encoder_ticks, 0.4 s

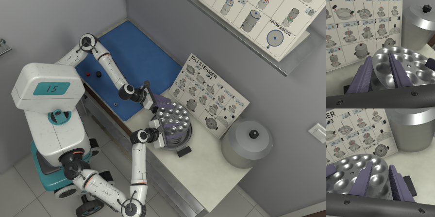R joints 108 63 -93 128 -128 71 93, 559 -238 1055, 84 3 -54, -18 -93 -33, 39. L joints 119 10 -106 99 -123 57 108, 588 -91 1056, 78 -31 -54, -14 -93 32, 39. Torso joints 290. Base. Camera 153 -692 2394, 26 39 -88, 89 -45 6
3275,2767,995,3504,594,2858,3103,39,3400,2160,837,3170,653,2701,3282,39,290,0,0,2048

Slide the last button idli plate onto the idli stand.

3268,2767,995,3509,586,2842,3111,38,3392,2160,840,3177,642,2690,3288,38,290,0,0,2048
